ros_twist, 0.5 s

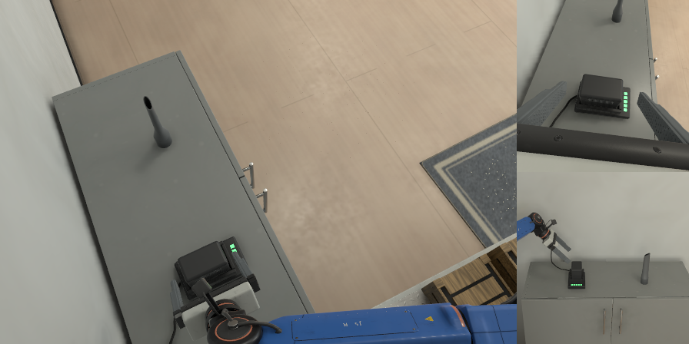R 755 -452 973, 1 -68 -73, -100 0 0, 128. Camera 730 -206 1891, -17 -40 -90, -90 43 -2

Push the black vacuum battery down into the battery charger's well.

finished: true
